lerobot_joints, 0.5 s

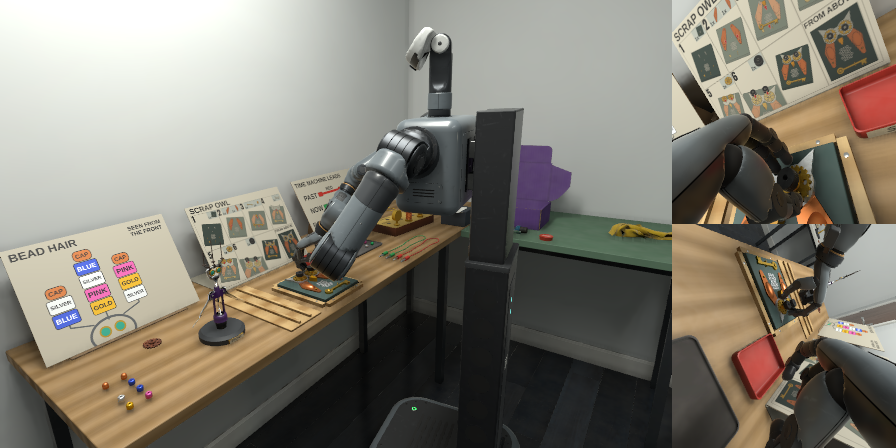R joints 65 85 -88 121 103 -22 -70, 520 -204 919, 44 1 -90, -8 100 -3, 29, tips 17 15 108, 27 77 109, 6 44 74, -13 40 67. L joints 21 39 -65 120 -3 -88 88, 452 70 856, 0 -2 -100, -97 -23 0, 33, tips 17 -22 123, 26 -72 125, 6 -72 124, -13 -40 67. Torso joints 711. Base. Camera -272 1169 1378, 47 -84 -28, -88 -48 -4
{"right_j1.pos": 64.6, "right_j2.pos": 85.1, "right_j3.pos": -88.5, "right_j4.pos": 121.2, "right_j5.pos": 103.4, "right_j6.pos": -21.8, "right_j7.pos": -69.9, "right_grip.pos": 30, "right_thumb_x.pos": 17.0, "right_thumb_y.pos": 15.4, "right_thumb_z.pos": 108.0, "right_index_x.pos": 26.7, "right_index_y.pos": 77.1, "right_index_z.pos": 109.2, "right_middle_x.pos": 5.6, "right_middle_y.pos": 43.9, "right_middle_z.pos": 74.4, "right_ring_x.pos": -13.1, "right_ring_y.pos": 40.2, "right_ring_z.pos": 66.6, "left_j1.pos": 20.7, "left_j2.pos": 38.7, "left_j3.pos": -65.2, "left_j4.pos": 120.0, "left_j5.pos": -2.9, "left_j6.pos": -87.8, "left_j7.pos": 88.1, "left_grip.pos": 34, "left_thumb_x.pos": 16.5, "left_thumb_y.pos": -22.5, "left_thumb_z.pos": 123.2, "left_index_x.pos": 25.8, "left_index_y.pos": -71.6, "left_index_z.pos": 124.5, "left_middle_x.pos": 5.6, "left_middle_y.pos": -71.8, "left_middle_z.pos": 124.3, "left_ring_x.pos": -13.1, "left_ring_y.pos": -40.2, "left_ring_z.pos": 66.5, "t1.pos": 711.1, "forward.pos": 0.0, "left.pos": 0.0, "turn_left.pos": 0.0}

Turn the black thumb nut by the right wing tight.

{"right_j1.pos": 64.5, "right_j2.pos": 85.1, "right_j3.pos": -88.6, "right_j4.pos": 121.2, "right_j5.pos": 103.2, "right_j6.pos": -21.7, "right_j7.pos": -69.8, "right_grip.pos": 30, "right_thumb_x.pos": 17.0, "right_thumb_y.pos": 15.2, "right_thumb_z.pos": 108.0, "right_index_x.pos": 26.4, "right_index_y.pos": 77.2, "right_index_z.pos": 109.2, "right_middle_x.pos": 5.6, "right_middle_y.pos": 43.2, "right_middle_z.pos": 73.7, "right_ring_x.pos": -13.2, "right_ring_y.pos": 40.5, "right_ring_z.pos": 66.4, "left_j1.pos": 19.9, "left_j2.pos": 22.9, "left_j3.pos": -61.5, "left_j4.pos": 109.7, "left_j5.pos": -7.8, "left_j6.pos": -109.9, "left_j7.pos": 107.2, "left_grip.pos": 6, "left_thumb_x.pos": 17.6, "left_thumb_y.pos": -32.9, "left_thumb_z.pos": 122.1, "left_index_x.pos": 24.8, "left_index_y.pos": -64.2, "left_index_z.pos": 124.2, "left_middle_x.pos": 5.6, "left_middle_y.pos": -64.6, "left_middle_z.pos": 124.0, "left_ring_x.pos": -13.1, "left_ring_y.pos": -40.2, "left_ring_z.pos": 64.5, "t1.pos": 712.0, "forward.pos": 0.0, "left.pos": 0.0, "turn_left.pos": 0.0}
